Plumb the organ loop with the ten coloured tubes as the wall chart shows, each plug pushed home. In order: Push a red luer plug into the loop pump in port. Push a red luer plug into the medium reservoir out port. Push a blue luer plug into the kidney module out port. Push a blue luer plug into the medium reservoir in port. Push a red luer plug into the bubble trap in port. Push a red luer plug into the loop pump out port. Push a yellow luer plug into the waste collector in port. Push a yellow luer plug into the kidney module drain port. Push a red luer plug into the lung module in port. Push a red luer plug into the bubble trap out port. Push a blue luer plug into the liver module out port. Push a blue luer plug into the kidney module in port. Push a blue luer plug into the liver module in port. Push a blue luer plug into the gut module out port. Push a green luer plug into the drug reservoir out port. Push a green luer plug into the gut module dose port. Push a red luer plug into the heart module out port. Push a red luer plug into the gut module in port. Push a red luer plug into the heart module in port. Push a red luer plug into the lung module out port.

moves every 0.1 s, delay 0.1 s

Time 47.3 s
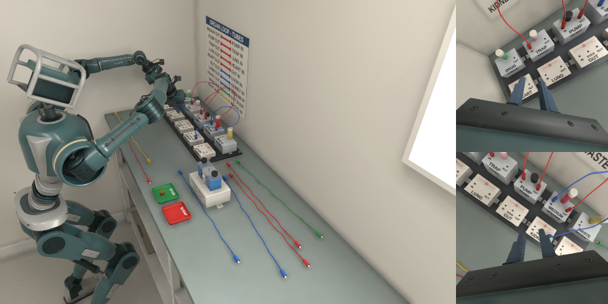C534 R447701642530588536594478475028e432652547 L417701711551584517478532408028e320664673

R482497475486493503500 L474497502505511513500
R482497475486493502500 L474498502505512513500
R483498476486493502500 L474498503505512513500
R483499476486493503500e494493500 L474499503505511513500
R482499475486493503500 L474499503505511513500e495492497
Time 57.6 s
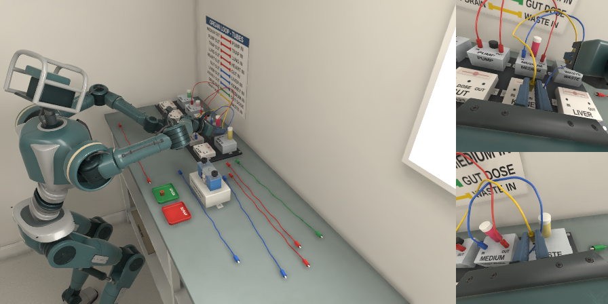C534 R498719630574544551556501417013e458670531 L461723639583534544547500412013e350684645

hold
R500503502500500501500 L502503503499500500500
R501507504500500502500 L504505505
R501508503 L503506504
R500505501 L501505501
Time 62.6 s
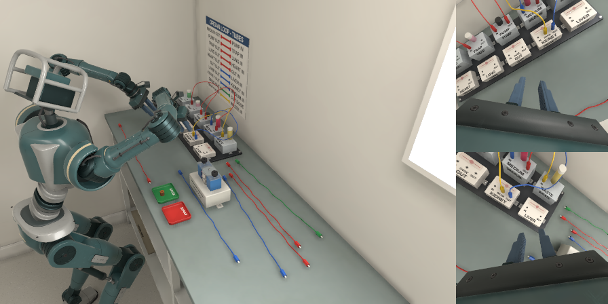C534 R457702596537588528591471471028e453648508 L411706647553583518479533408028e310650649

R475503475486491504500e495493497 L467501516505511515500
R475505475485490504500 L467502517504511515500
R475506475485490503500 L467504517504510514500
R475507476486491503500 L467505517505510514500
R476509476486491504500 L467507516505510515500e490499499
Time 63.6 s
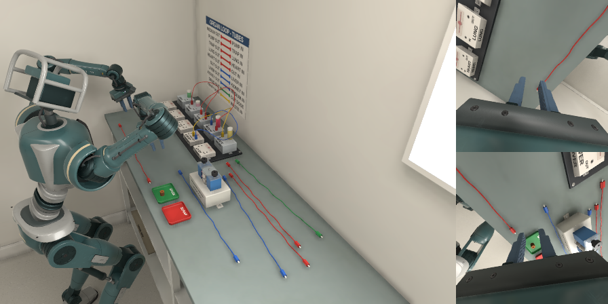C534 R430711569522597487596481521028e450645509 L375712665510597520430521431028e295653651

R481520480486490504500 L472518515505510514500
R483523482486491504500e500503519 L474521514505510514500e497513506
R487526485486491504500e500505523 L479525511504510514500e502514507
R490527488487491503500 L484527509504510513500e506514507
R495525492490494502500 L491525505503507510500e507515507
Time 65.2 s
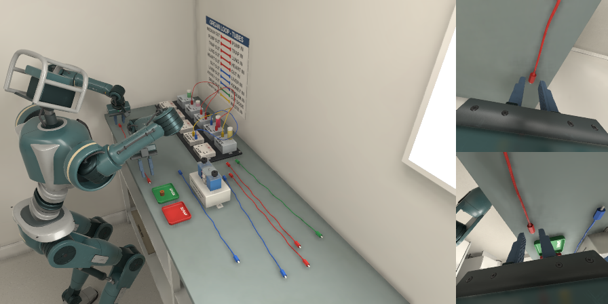C534 R420737557520590460590500544028e452654528 L359737674484593532412500453028e296666657

R500512500 L500512500
R500507500 L500507500
hold
R500502500500500500472 L500503500500500500472
hold
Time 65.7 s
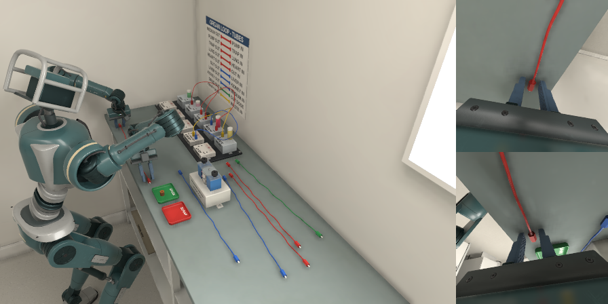C534 R420742557520590460590500545028e453656530 L359741674484593532412501453028e296667657

L500503500
hold
hold
L501503501500500500500
hold
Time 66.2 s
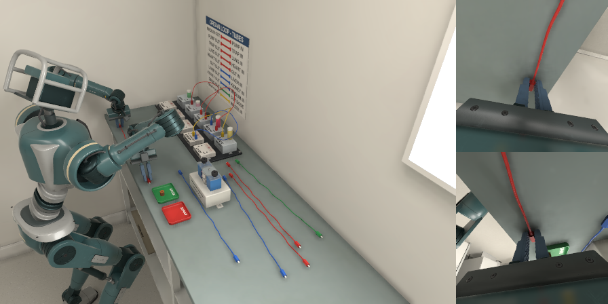C534 R419742557520590460589500545013e453657530 L358741673484593532412501453013e296668657

hold
R501489501502501500500 L501491501499499498500
R502475502505503500500 L502479500498497495500
R502461504509505499500e496478470 L503466499496494491500
R503453507512507498500 L505460498494492489500
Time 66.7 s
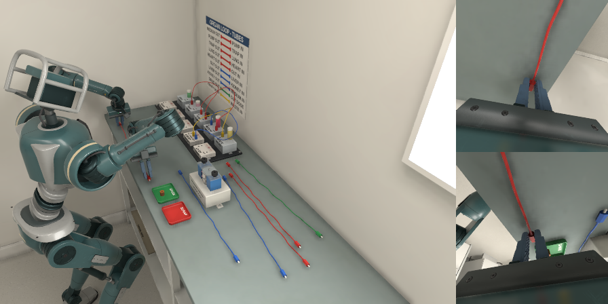C534 R420737557519591463590498543013e453654526 L359737674486594531413503451013e294667657

R504450511514508498500 L507459499493491487500
R507452515514508499500 L509459499494491487500
R510453519514507499500 L512459500494492487500
R512454522514507498500e492489480 L514460500493492487500
R514456525514508498500e492489486 L516461500493491487500
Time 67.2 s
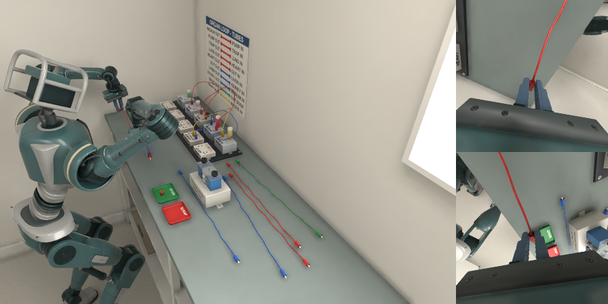C534 R423710564518597485595487528013e450645508 L363715673506598519424516438013e286664654

R516459528514508498500e494492492 L518461500494491487500
R519462532515508499500e495493498 L522462501494491487500
R521465535515507498500e495494503 L524463501494491487500
R522468538515507498500e496495508 L526465501494491486500
R523472540515508498500e496496511 L529467502494491486500
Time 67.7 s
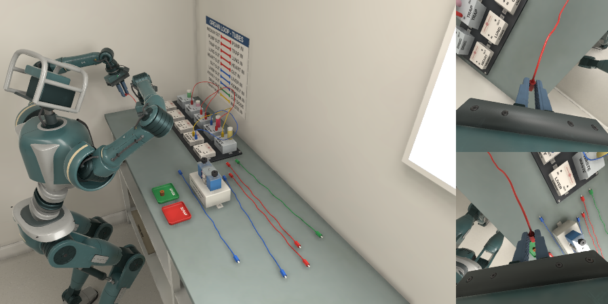C534 R432688580520598510597479509013e447640505 L374694673528596509441524423013e287659653

R525476542515508498500e497497514 L532469503493492487500
R527480544515507498500e498499517 L535472502493492487500
R527485545515507498500e499500519 L538476502494491486500
R527490546515508498500e499502521 L540480503494491486500
R528494546515508498500e500504522 L542485504494491487500
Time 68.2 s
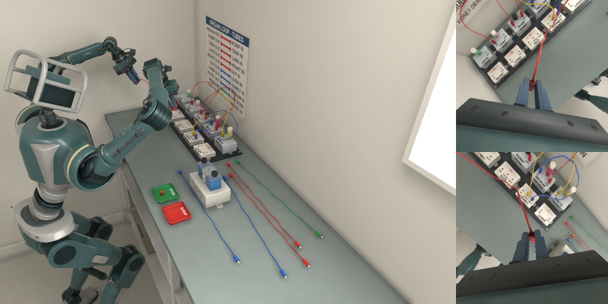C534 R446675604525591533597477489013e445639513 L392677674550586504461527412013e297656653

R529498547515508498500e501506523 L543490504494491487500
R528502547515507499500e501508524 L544496503494491486500
R528505546515507498500 L544500504494491486500
R528508546515508498500 L543505504494492486500
R528511546515508498500 L542509504494492486500
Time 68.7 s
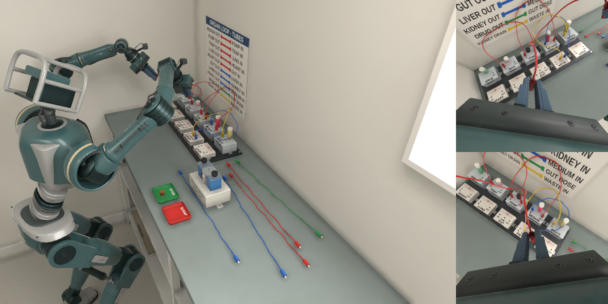C534 R461673629534579552593481468013e445643527 L416672676569572505483523404013e309657653

R527513545515507498500 L541512505494491486500
R527514544515507498500 L540513504494491487500
R527516543515508499500 L539515504494491487500
R526517543515508499500 L538517505494491487500
R526518543515508498500 L538518505494491486500
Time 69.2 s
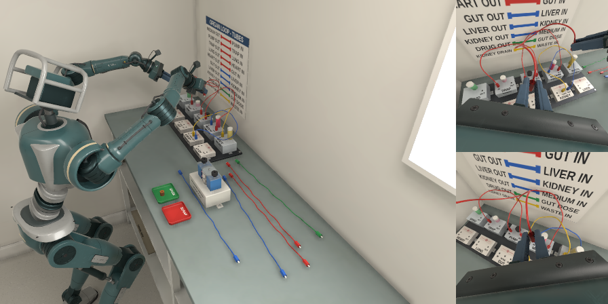C534 R476680654544561565586490451013e444653544 L438679678584553510504513401013e321663654

R525518541515507498500 L536517504494492487500
R519515533512505498500 L528514503495493490500
R513510522508504499500 L519510502497495493500
R506505511505502499500 L509504501499498496500
L502501500
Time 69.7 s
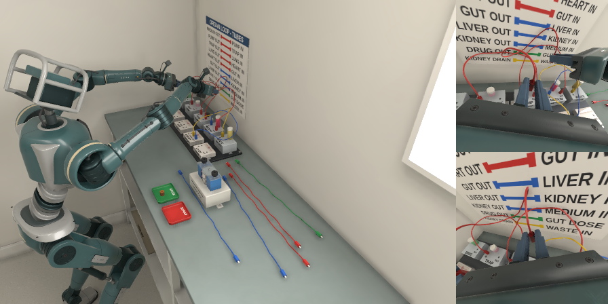C534 R488687672554545572580501439013e437667561 L455687681592536518519500402013e333670652

R500501501500500500500
hold
hold
hold
hold
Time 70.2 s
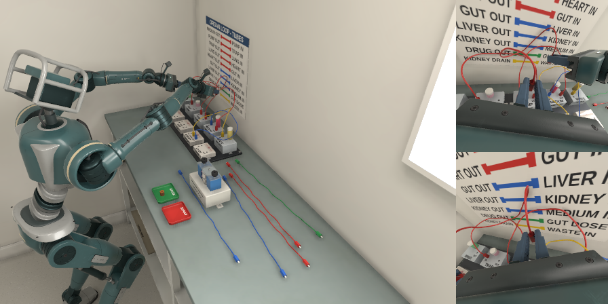C534 R489688674554543572579502439013e437669562 L456687681592535518519500402013e333670652

B501502505
B503505519
B506509536
B507512548
B507513549
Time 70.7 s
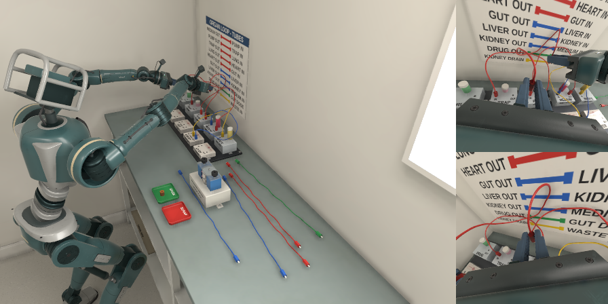C534 R477688688549543576584502446013e434669570 L444687692590535525527500404013e326670654

B506510539
B504505522
R502500498
hold
hold
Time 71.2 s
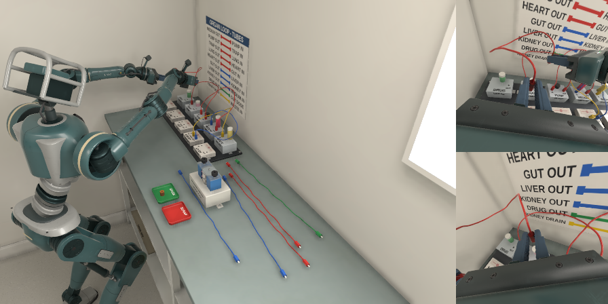C534 R460688705541543580589501454013e428669587 L427687706587535534536500407013e310670657

hold
hold
hold
hold
L500500500
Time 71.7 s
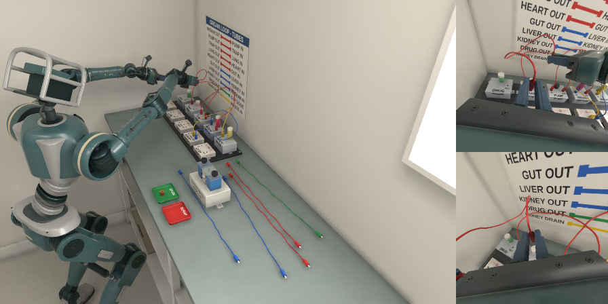C534 R461688704541543580589502454013e428669586 L427687706587535534536500407013e311670656

hold
hold
hold
hold
hold
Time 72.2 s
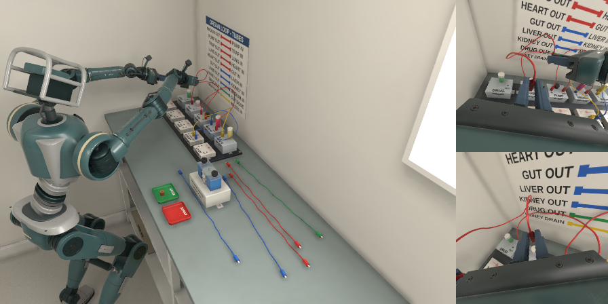C534 R460688704541543580589502454013e428669586 L427687706587535534536500407013e311670657

hold
hold
hold
R499505500 L500507499
R497512500 L500515498
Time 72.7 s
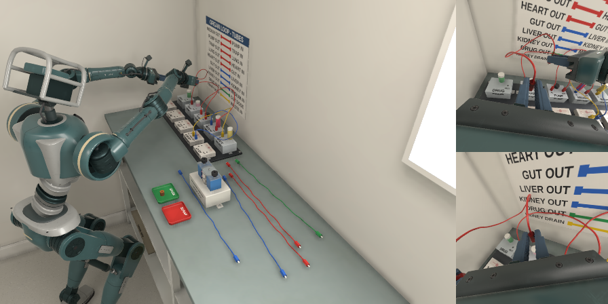C534 R460688704541543580589502454013e428669586 L427687706587535534536500407013e311670657

R498523500 L500529499
R498533500 L500539499
R499538500 L500545500
R499538500499500500500 L500544499
R500537500 L501544499
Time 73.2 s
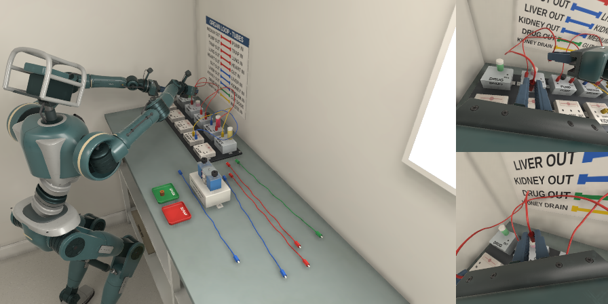C534 R460704704541543580589501454013e431672586 L427706706587535534536500407013e311675658

R499536499 L500542500
R499529500e503516501 L499534501
R500519500e503514501 L500523500
R501509499 L500511500
Le499504501
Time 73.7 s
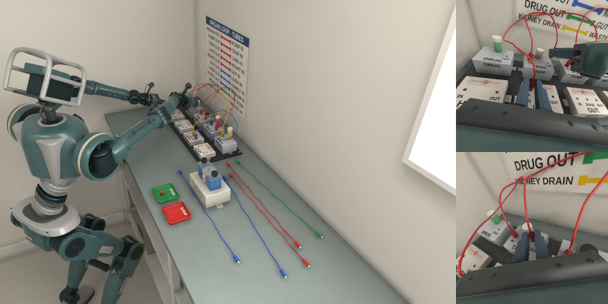C534 R459719704541544580589501454013e432681587 L427724706587535534536500407013e315679657

R500500500 Le497505502
Le496506502
Le496506502
hold
R499501500 L499501500
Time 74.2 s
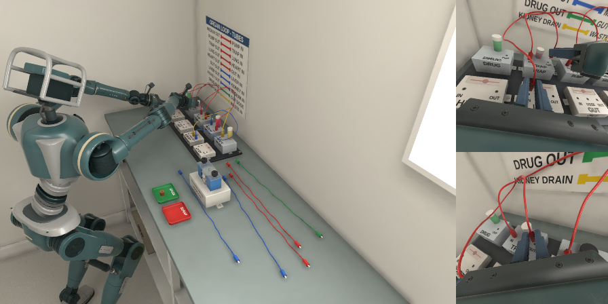C534 R460719704541544580589501453013e432681587 L427724706587535534536500407013e316679657

R499504501 L500505500499500500500e498508502
R500507501 L501507499
R500507501 L500508501
R499505500 L501505499
R500503500 L501504500
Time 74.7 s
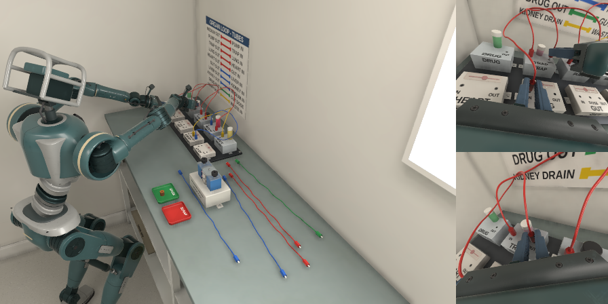C534 R459722705541544580588501453013e431683587 L427727706587535533536499407013e316681657

R500503500 L500502500
L500502500
R499503500 L500503500500500501500
R499509500498500501500e499501500 L500509499499500503500e496516503
R499516500496500502500e496507504 L500517499498500505500e492530505
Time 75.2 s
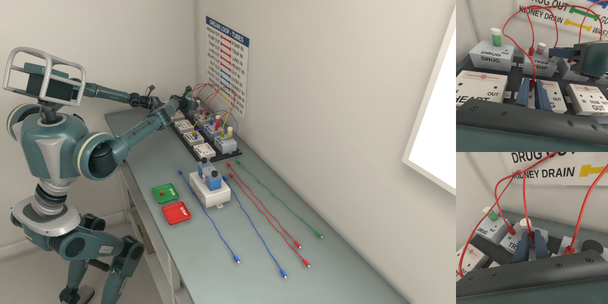C534 R460723705542544580588501453013e431683588 L428728706587536533536500407013e316682657

R499522501494500503500 L499523499497500506500e496528502
R498528500493500503500 L498530498497500507500e499521500
R498533500493499504500 L498536498496500508500e502516499
R498537500493499504500 L497539498495500509500e503514499
R498537500493500504500 L497540498e502511499
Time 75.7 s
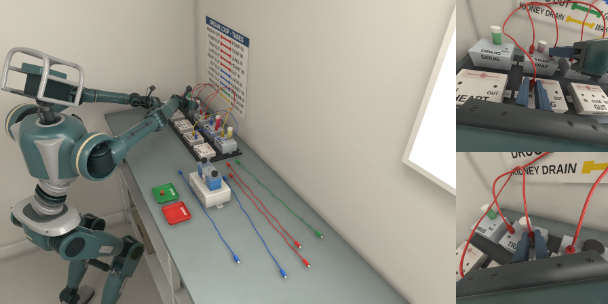C534 R460724705540546579589501454013e428686589 L427729706586537534536500407013e314692658

R498531499 L498535498496501508500e502507499
R499521500496500502500 L498524498497501505500e498500500
R499511499499500500500 L499512499498500502500
R499504499501500500500 L500505499499500500500
R499499500501500500500 L500499499500500499500
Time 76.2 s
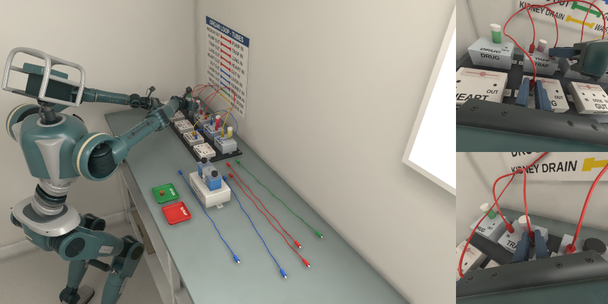C534 R460725705541545579589501454013e430685589 L427730706587536533536499407013e314691659

R499498500501500500500 L500498499
Re502498499 Le497507501
R499497500
hold
hold
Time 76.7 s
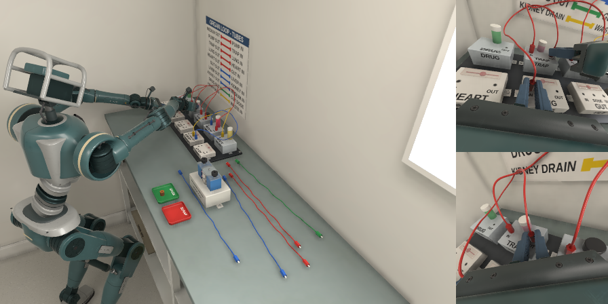C534 R460725705541544580589501453013e431684588 L427730706587536534536499407013e312692659

R499497500500500500510 L500498499501500499510
R499497500500500500508 L500498499501500499508
hold
hold
R500502498 L499501500
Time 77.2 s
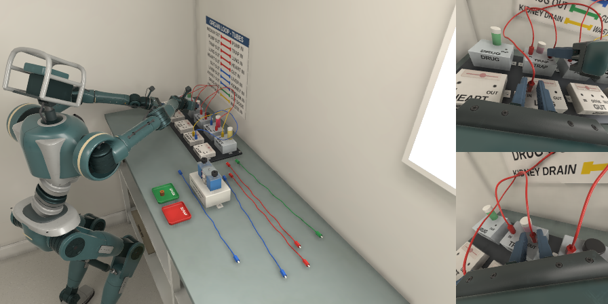C534 R459723705541544580589501453021e431683588 L427729706587535534536500407021e312693659

R495496489 L489497496499501500500
R491488479500499500500 L479492492500501501500
R491478471495496499500 L474485490501502506500
R493472466489493499507 L473482489501504511507
R502472461486492499500e522468466 L473479489502506514500e480459500
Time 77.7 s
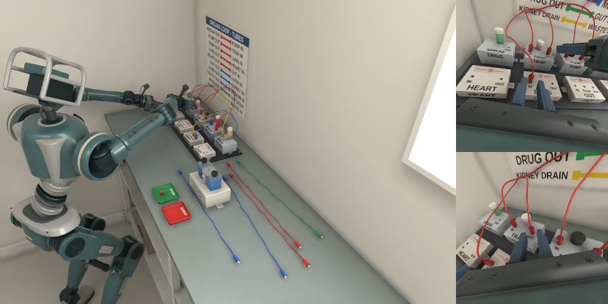C534 R456717695539548579590498457021e438674581 L419724702586540532534502406022e303691661

R510475459485491498500e523477463 L474480488502507515500e482468499
R517479458485491498500 L474481486501507516500
R520483457485491499500 L473482485501507516500
R522487455485491499500 L472483485501507516500
R524489455486491499500 L471485485501506515500
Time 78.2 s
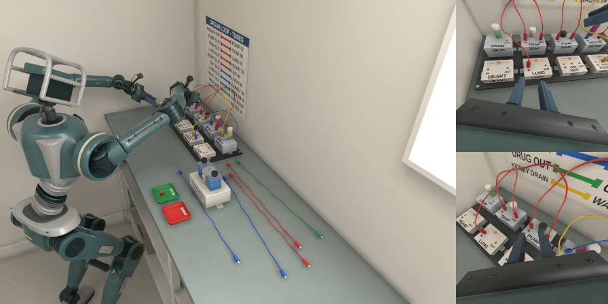C534 R463705672529566569596485475028e450661561 L403714694575562523519513403028e292675660

R525492455486491499500 L470487485501506515500
R525493455485490498500 L469489485502507516500
R526495455485490498500 L469490485502507516500
R527495455485491499500 L468491484501506515500
R527497455485492499500 L467492484501506515500
